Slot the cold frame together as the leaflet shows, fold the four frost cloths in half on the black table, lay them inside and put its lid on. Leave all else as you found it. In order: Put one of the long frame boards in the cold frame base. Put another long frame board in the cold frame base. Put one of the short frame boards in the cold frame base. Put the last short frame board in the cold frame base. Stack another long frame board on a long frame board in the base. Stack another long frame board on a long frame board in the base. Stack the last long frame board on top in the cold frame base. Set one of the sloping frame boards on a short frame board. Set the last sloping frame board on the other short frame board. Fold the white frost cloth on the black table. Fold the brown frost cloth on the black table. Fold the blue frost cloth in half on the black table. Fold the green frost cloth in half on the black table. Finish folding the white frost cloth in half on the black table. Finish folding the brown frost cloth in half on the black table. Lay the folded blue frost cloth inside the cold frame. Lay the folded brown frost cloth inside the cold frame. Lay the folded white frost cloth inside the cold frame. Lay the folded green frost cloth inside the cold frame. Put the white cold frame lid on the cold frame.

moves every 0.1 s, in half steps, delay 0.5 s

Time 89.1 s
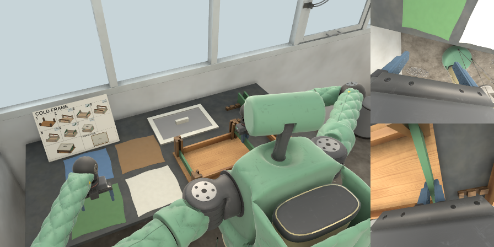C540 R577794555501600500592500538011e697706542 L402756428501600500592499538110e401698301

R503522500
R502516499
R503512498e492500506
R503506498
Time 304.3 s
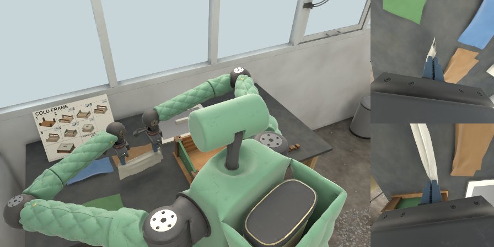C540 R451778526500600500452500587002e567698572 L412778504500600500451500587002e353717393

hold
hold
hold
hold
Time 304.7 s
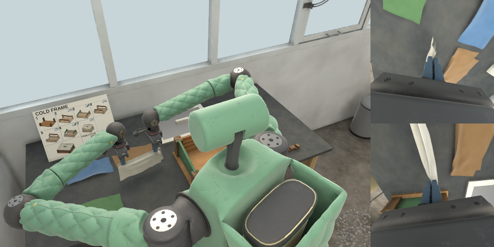C540 R451778526500600500452500587002e567698572 L412778504500600500451500587002e353717393

hold
hold
hold
hold
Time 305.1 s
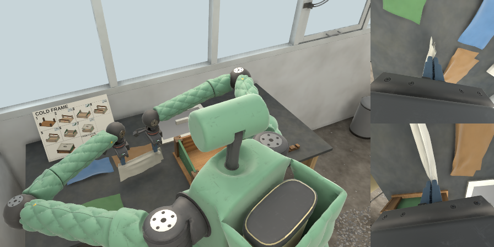C540 R451778526500600500452500587002e567698572 L412778504500600500451500587002e353717393

hold
R501510494 L500508497
R501522492502502499500 L499522496502502499500
R503532488503504500500 L500532493502504499500
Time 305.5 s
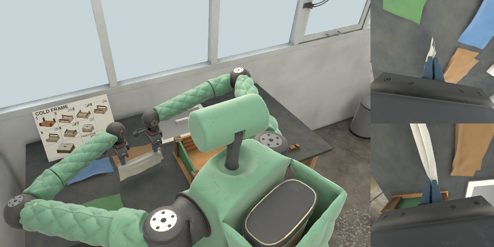C540 R451778526500600500452500587002e567698572 L412778504500600500451500587002e353717393

R505534484 L502536486503504500500
R511530475505504504500 L509530479505504504500
R515520469508502504500 L513520471508502504500
R520516463509500506500 L519514464509502506500
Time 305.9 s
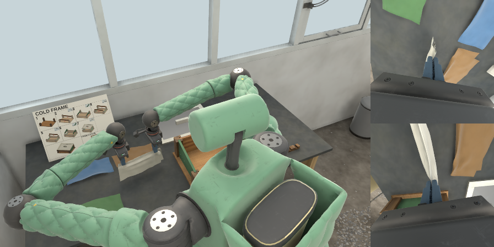C540 R451780525500600500452500588002e566699572 L412780504500600500452500588002e353719392

R520512463509500506500 L519512462511500505500
R519514464511500505500e487508499 L520514463512500506500
R517514465511500505500 L517514465512500506500
R517516465512500506500 L518516467512500506500
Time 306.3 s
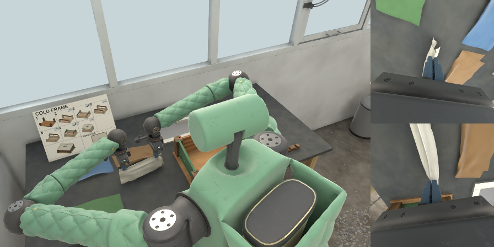C540 R453787521498600504454496589002e565703572 L413787500499600504454496589002e352722388

R518518467512500506500 L518518467512500506500
R518518467515500507500 L517520468512500506500
R517520468515500507500 L518520470512500506500
R517522468513500508500 L518522470513500508500
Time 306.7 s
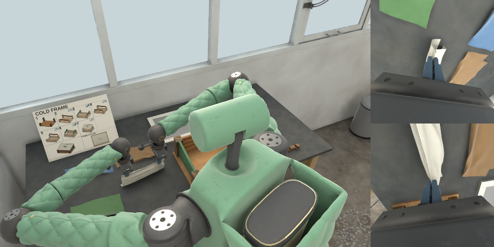C540 R457790514495599511454488588002e564704571 L417790493494599512455487588002e351724381

R516522471513500508500 L515522469513500508500
R516522471515500507500e476520498 L516520471515500507500
R516522471515500507500e471520494 L516522471515500507500e502518476
R516522471513500508500 L516520471513500508500
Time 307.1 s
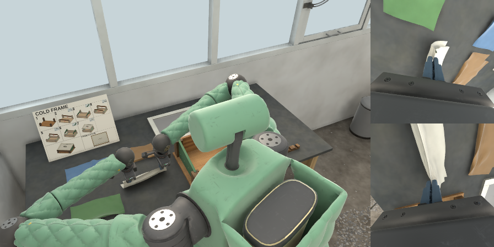C540 R460794507490597520455477586002e561708571 L420794487490597520455478587002e351728375

R514518472512500506500 L516518474512500506500
R516518474512500506500 L516518474512500506500
R514518475512500506500 L514516475512500506500
R515516477512500506500 L512516476512500506500
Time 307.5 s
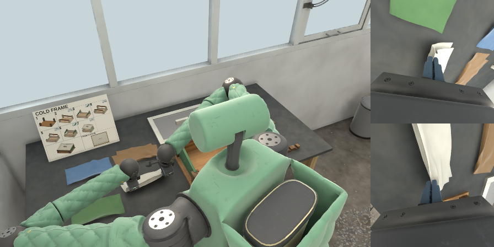C540 R463799501485594530457467584002e556712570 L423799481485594530457467584002e351732369

R514514478511500505500 L514516478512500506500
R512512479511500505500 L513514481509500506500
R510510483508500504500 L511510485506500505500
R507506490 L507504490
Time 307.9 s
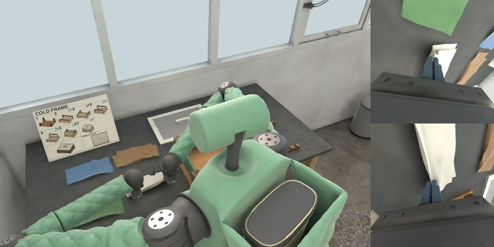C540 R466804496481591538458458581002e552718569 L426803475481591538458458580002e352736363

R505500496501500502500
hold
hold
hold
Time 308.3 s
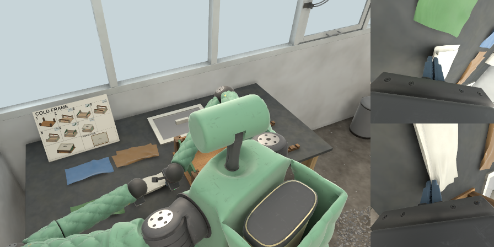C540 R468807492478587544460451577002e547723567 L428807471478587544460451577002e353740359

R502498499
R502500499
R503500500e497494500
hold
hold
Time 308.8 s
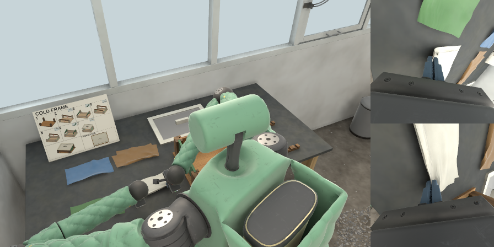C540 R468807491477587544460450577002e547723567 L428807471477587544460450577002e353740359

hold
hold
R503496500500500500512 L503496500500500500512
R503496500500500500518 L502496499500500500518
hold
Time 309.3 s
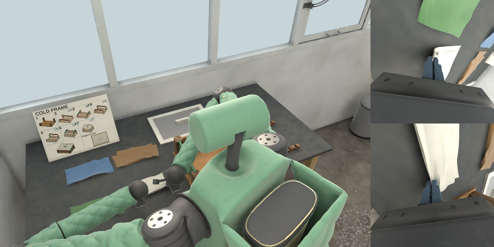C540 R468807491477587544460450577002e546722567 L428807471477587544460450577002e353740359

hold
L503498500
R503496498500500500503 L503496500501500502503
R505488494 L504488495
R507480490500500500504 L507478490500500500505
R508472487 L509468486
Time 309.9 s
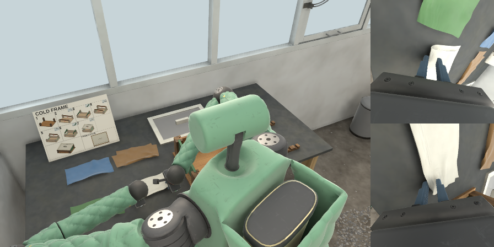C540 R468807492477587544460450577020e547722567 L428807471478587544460450577020e353740359

R508468484500500500503 L511466485499500498500e494480499
R508466487495500496500 L509466489492500496500
R505468494488500494500 L505468496485500493503
R501476502484500492500 L502474503481500491500
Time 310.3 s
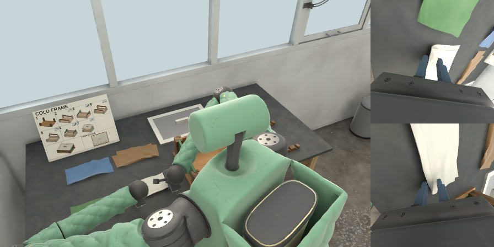C540 R469805491477587544460450577027e546722567 L428805470477587545460450577028e353740358

R501482504481500491500 L499478506480500490500
R497482507480500490500 L497480507479500488500
R497482507480500490503 L496480508479500488500
R497482507480500490500 L499482508477500489500
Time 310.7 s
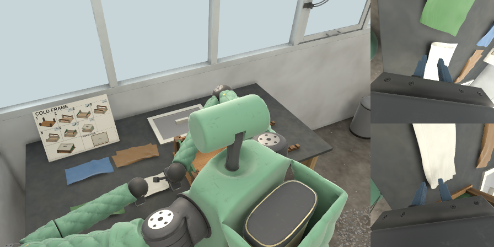C540 R470799488479589541459454579030e547719568 L430799468480589540459455580031e351735359

R499484506480500490500e527478507 L499482508477500489503
R497482507480500490500e527482507 L499480508477500489500
R497482507481500491500e525490504 L497482507480500490500
R500488503488500494500e518496504 L498488504488500494500
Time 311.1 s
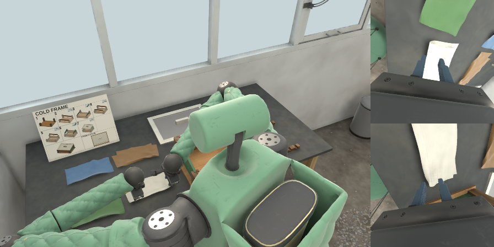C540 R469795490486595528456469584033e553715569 L429795469487596526456471585031e350730364

Re504494502 L501492502
hold
R500498497500500500500
R502498499
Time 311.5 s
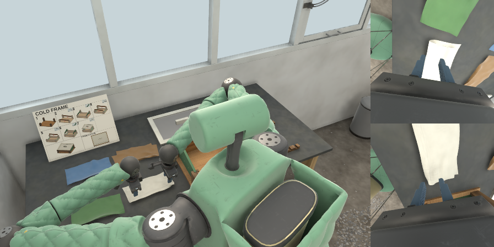C540 R468792491493599514454484587033e558711570 L428792471495599511455488588034e350727370

hold
L502498499
hold
hold
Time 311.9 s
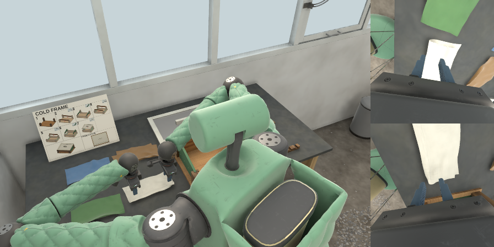C540 R468792491494599512454486588033e559710571 L428791471496599509454490588034e350726370

R499492506492502496500 L493490517491502494500
R493484515484502492500 L484484539484504492500
R484482539481504491500 L474486566485506493500
R475488560485508493500 L470494581493508497500e508488566
R467492578492510496500 L465494592497510500500e510490569
R464494583497510500500 L464494593500510500500
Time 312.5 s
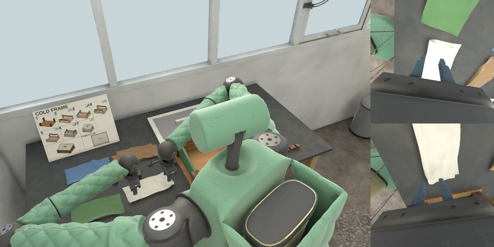C540 R468792491494599512454487588033e560710571 L428791471496600509455490589034e350726372

R463496586500512500500 L464496593501510502500
R462496584501512502500e506496501 L464496593501510502500
R459496586501512502500e494496499 L462496594501512502500
R460496585501512502500e489500498 L462498591503510500500
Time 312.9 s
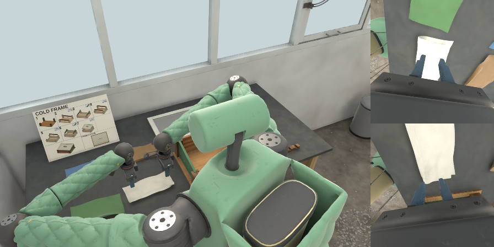C540 R464789501500600500458500591033e565708571 L422789486500600500459500591034e352723384

R462498584502512499500e484502499 L464498590503510500500
R462498584502512499500e482504498 L462498591500510500500
R462498584501510502500e479504498 L462496594500510500500
R465502582501510502500e479508498 L464500590501510502500
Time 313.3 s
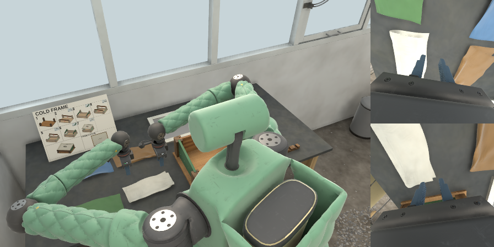C540 R456789519500600500465500594033e568706571 L414789506500600499466501594034e355722397

R470512574501508502500e476514498 L470510581503508500500
R474522566501506502500e473516497 L472520574503506500500
R481534553 L480534561
R487534544 L486538549501502502500
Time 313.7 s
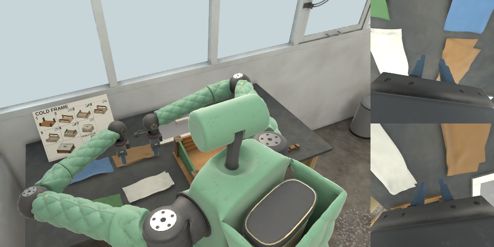C540 R448789537501600500473501596033e567706571 L407789526501600499473501596034e360721411

R494528529502500499500 L492532533
R496520518 L494522519
R498516504 L497518507
R499520498 L500522500
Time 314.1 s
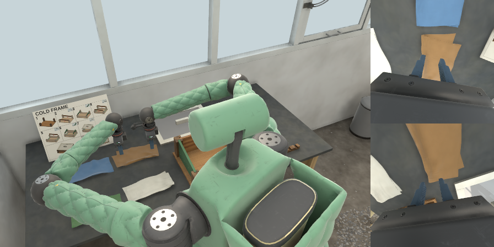C540 R442793553500600499478500598033e564708571 L401792543501600500478501598034e366723423

R500526497 L500528497
R499532498 L500532497
R499528498 L500528497
R500522497 L500520497
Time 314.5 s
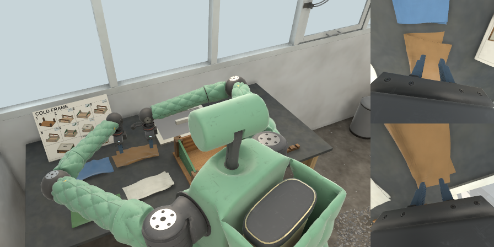C540 R441799559500600500478500598033e563710571 L399799550500600500478500598034e370726427

L500508497
L500500497
hold
hold
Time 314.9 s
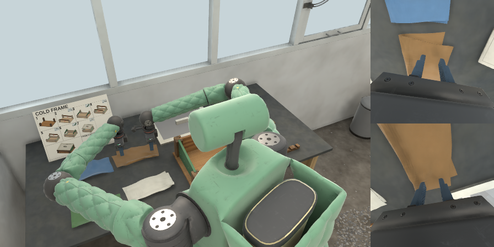C540 R441806559500600500478500598033e562714570 L399805550500600500478500598034e371729428

hold
hold
hold
R498496497 L499496496
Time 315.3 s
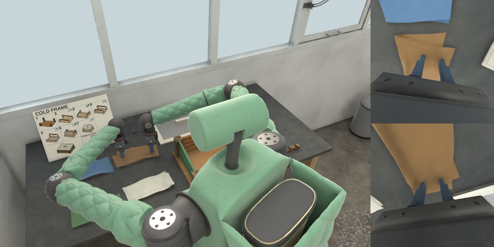C540 R441808559500600500478500598033e562715570 L399808550500600500478500598034e371730428

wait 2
R500496497
hold
R501498494 L501500494
R501504492 L501506492
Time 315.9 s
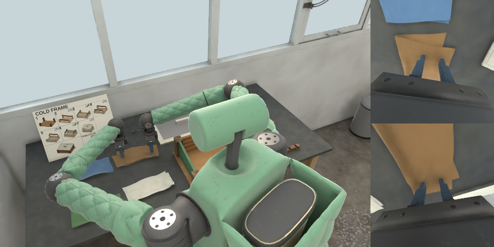C540 R441808559500600500478500598033e561715570 L399808550500600500478500598034e371730427

R503510490 L500510490
R501510492 L501510492
R501508494e483506497 L501508494
R500506497 L502506496
R502504499 L500502497
L500502497
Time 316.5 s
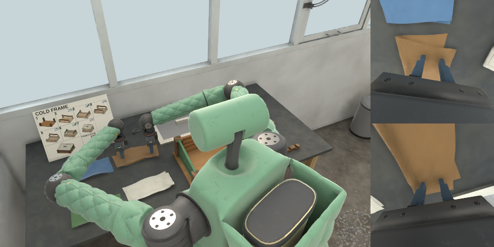C540 R441809558500600500478500598033e561715570 L399809549500600500478500598034e371730427

hold
hold
R499500498500498500500 L499502496500498500500
R497500500500496500500 L499502491500494500500
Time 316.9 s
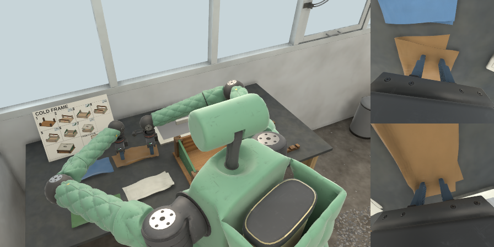C540 R441811558500600500478500598033e561715570 L399811549500600500478500598034e371731426

R494500499500494500500 L497502490500492500500
R493500500500492500500 L496502488500494500500
R493500500500492500500 L496502488500494500500
R494500499500492500500 L496502488499492498500
R493500497500494500500 L496502488499492498500
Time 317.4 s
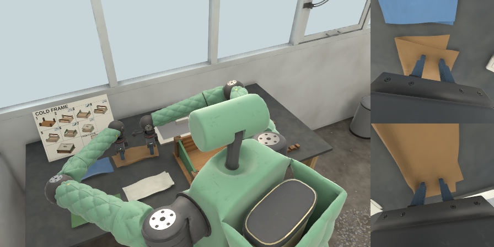C540 R441811558500600500477500597033e561715570 L399811548500600500477500597034e371731426

R493500497500494500500 L496502488500494500500
R492500499500494500500 L496502488498494501500
R494500499500492500500 L496502488498492501500
R496500498
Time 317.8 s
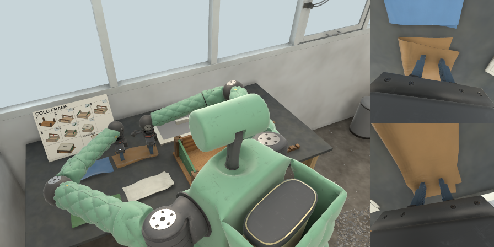C540 R440811559500600500472500596033e560716570 L398811547500600501472500596034e370731425

hold
hold
hold
R498500497500498500500 L497502492500498500500
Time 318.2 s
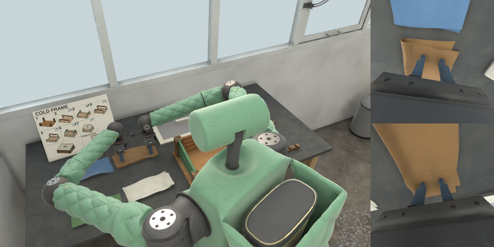C540 R438811559500600500467500595033e558716570 L398811545500600500467500595034e369731423

R494500499500494500500 L497502490500496500500
R494500499500494500500 L496502488500494500500
R494500499500494500500 L496502488499494498500
R494500499501494502500 L496502491499492498500
R494500499501494502500 L496502491500492500500
R494500499500494500500 L497502490498494501500
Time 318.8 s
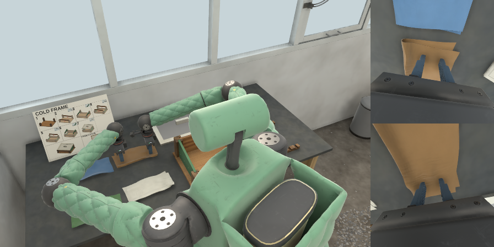C540 R438811559501600500466500594033e557716570 L398811545500600501466499594034e369732422

R493500500500492500500 L497502490498494501500
R492500499500492500500 L497502490500494500500
R494500499500494500500 L497502490500494500500
R494500499500494500500 L497502490500494500500
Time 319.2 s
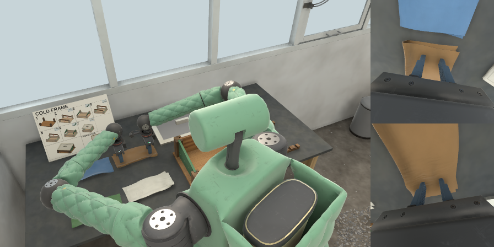C540 R437811560500600500462500592033e557716570 L397811543501600501461500592034e368732421

R493500500500494500500 L497502490500494500500
hold
hold
R499500496
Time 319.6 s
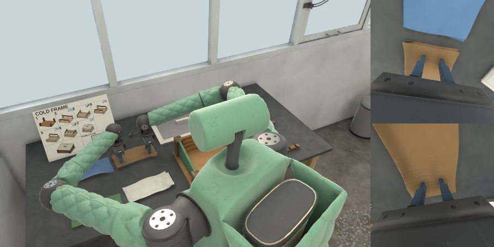C540 R435811560500600500457500590033e555716570 L397811542500600501458500591034e367732420

hold
R499498496500500500503
R499492496500500500503 L499494496
R499486496500500500503 L499486496
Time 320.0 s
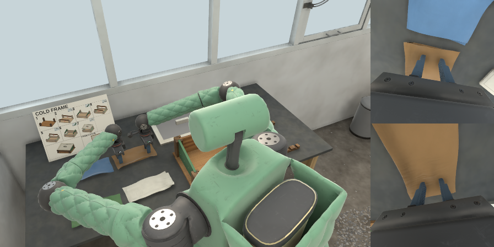C540 R435811560500600500455500589033e555716569 L396811541500600501455500589034e367732419

R499476496 L499478496
R500470497 L500472497
R500472497e490490500 L500472497
R500480497 L500478497
R500488497 L500488497
hold
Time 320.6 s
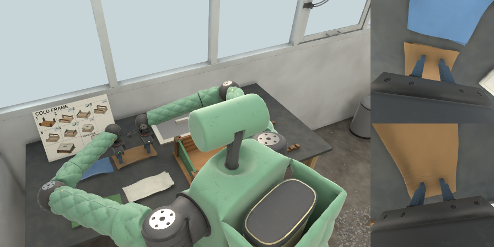C540 R434810560501600500455500589036e555715570 L396809541500600500455500589034e366731419

hold
hold
R495486494 L495486494
R489476488 L489474488
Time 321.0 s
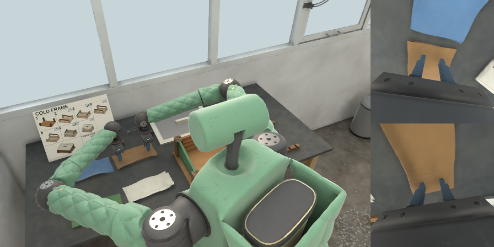C540 R434805560500600500455500589036e556712570 L396805541500600500455500589034e366729419

R479462478 L478462479
R469456468 L468458469
R451464456501502502500 L448464459501502502500
R439480446504504502500e425500485 L434478449503504500500
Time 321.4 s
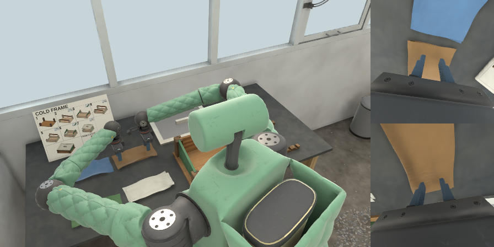C540 R434804560501600500455500589036e555712570 L396804541500600500455500589034e366729418

R431492439504504502500 L422492443503504500500
R425494438504504502500 L421498441504504502500
R425498438504504502500 L422498440504504502500
R427498437504504502500e409512470 L422498440504504502500
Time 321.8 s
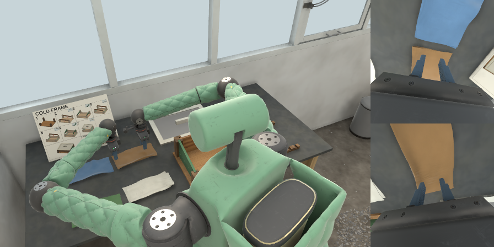C540 R428797555500600500455500589036e550710569 L389797535500600501455499589034e361725412

R430498437504504502500e412510467 L425496443504504502500
R428496438504504502500e409512462 L425496443504504502500
R430498437504504502500e412514460 L423496445504504502500
R431500442504504502500 L424500446504504502500
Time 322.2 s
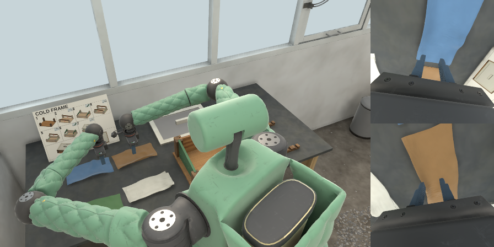C540 R412796542499600503458497591036e534710566 L373797524499600503458496591034e355723397

R437510447504504502500 L432510450
R447520457 L442520458501502502500
R461532469 L459530470501502502500
R474534482501500502500 L472534481
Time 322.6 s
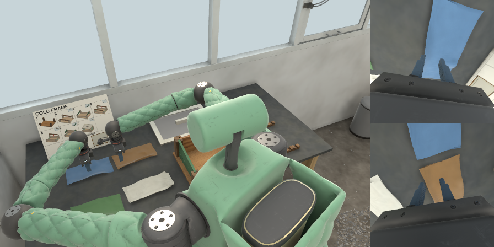C540 R397796530498600506461494592036e517711559 L356796512498600507461493592034e351722383

R485530489 L483530490
R493520493e473518480 L491520494
R498510497 L498508497
L500502497
